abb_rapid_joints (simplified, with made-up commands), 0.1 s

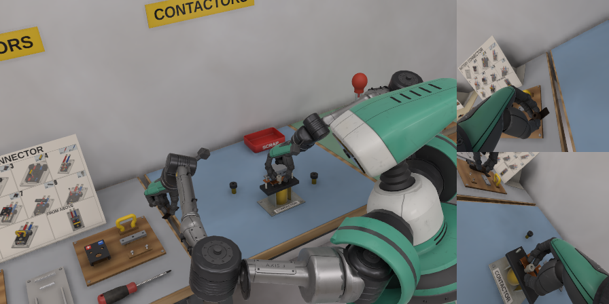R joints 144 60 -113 132 -108 69 -107, 498 -139 99, 4 2 -100, 100 7 4, 23, tips 15 28 124, 23 66 125, 6 67 125, -10 41 60, -22 40 55. L joints 123 45 -95 89 76 -68 43, 674 180 122, 0 -1 -100, -100 7 0, 8, tips 15 -35 124, 24 -58 125, 7 -57 125, -10 -43 56, -22 -42 51. Torso joints 119. Base. Camera -110 856 896, 54 -67 -51, -81 -58 -9
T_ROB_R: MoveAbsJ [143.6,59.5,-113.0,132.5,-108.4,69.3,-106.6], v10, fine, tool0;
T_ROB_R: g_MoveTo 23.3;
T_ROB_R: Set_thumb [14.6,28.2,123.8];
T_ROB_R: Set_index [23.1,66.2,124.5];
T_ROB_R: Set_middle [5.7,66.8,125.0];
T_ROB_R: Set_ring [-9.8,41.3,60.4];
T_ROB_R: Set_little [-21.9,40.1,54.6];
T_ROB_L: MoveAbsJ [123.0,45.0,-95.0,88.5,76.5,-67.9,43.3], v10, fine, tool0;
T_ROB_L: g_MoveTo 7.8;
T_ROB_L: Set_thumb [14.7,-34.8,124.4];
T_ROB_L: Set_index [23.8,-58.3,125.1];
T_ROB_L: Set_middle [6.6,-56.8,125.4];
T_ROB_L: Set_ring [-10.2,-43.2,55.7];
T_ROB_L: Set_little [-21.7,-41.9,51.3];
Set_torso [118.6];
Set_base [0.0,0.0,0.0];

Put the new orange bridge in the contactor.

T_ROB_R: MoveAbsJ [143.5,59.5,-113.1,132.4,-108.4,69.3,-106.6], v10, fine, tool0;
T_ROB_R: g_MoveTo 26.4;
T_ROB_R: Set_thumb [14.7,27.7,123.8];
T_ROB_R: Set_index [23.3,70.0,125.0];
T_ROB_R: Set_middle [6.7,66.7,125.0];
T_ROB_R: Set_ring [-9.9,40.5,63.5];
T_ROB_R: Set_little [-21.1,39.4,57.4];
T_ROB_L: MoveAbsJ [122.9,44.9,-95.0,88.4,76.5,-67.9,43.3], v10, fine, tool0;
T_ROB_L: g_MoveTo 0.0;
T_ROB_L: Set_thumb [17.7,-45.8,121.4];
T_ROB_L: Set_index [22.6,-52.0,122.6];
T_ROB_L: Set_middle [5.8,-51.4,123.0];
T_ROB_L: Set_ring [-10.3,-43.5,55.5];
T_ROB_L: Set_little [-21.3,-41.9,51.3];
Set_base [0.2,0.0,0.0];
